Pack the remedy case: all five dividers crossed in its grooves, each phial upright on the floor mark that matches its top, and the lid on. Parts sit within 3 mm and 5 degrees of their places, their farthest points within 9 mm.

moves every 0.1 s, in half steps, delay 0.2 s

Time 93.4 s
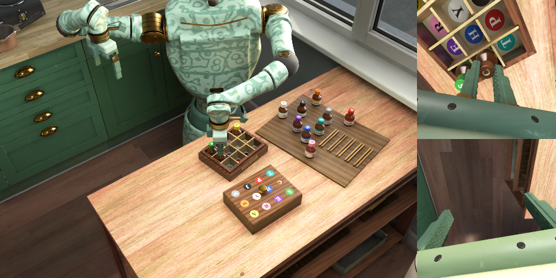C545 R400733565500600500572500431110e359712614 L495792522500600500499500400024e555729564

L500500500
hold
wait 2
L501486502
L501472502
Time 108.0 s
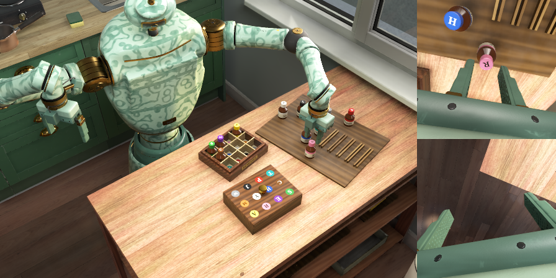C545 R383732485500600500594500466110e327712513 L579788528500600500570500429038e569730600

L501512502
L501508502
hold
hold
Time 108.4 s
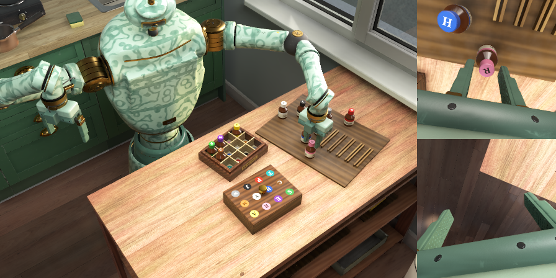C545 R383732485500600500594500466110e327712513 L579792528500600500570500429038e569732600

L500498500500500500474
hold
hold
L498500501
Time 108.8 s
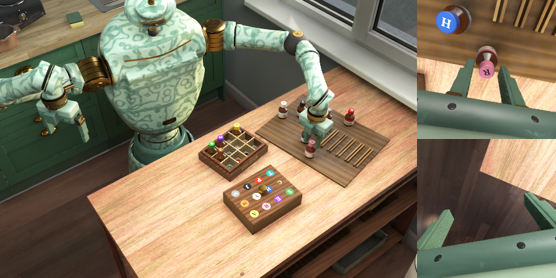C545 R383732485500600500594500466110e327712513 L579793528500600500570500429026e569732600

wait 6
L501502502
hold
hold
L501490502
L501476502
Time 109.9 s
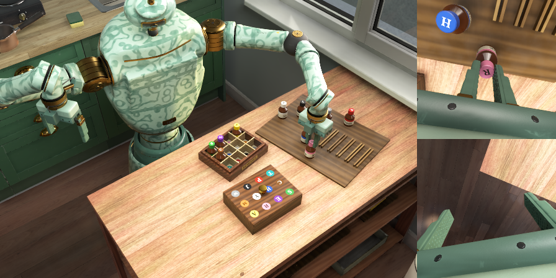C545 R383732485500600500594500466110e327712513 L579793528500600500570500429021e569732600

L500450500
L496430500
L486420502
L473420507
